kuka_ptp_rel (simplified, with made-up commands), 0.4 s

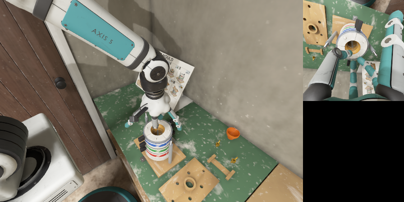R joints 19 7 127 9 42 -65, 465 -107 220, 10 8 -99, 77 63 13, 21, tips 0 -18 147, 109 -35 133, 11 15 147, -11 15 148, -86 -28 147. Torso joints 733. Base. Camera 207 -376 645, 50 56 -66, 71 -70 -6

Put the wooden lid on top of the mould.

PTP_REL {A1 0.01, A2 -0.60, A3 -0.12, A4 -0.13, A5 0.71, A6 0.17}
GRIP(21.0)
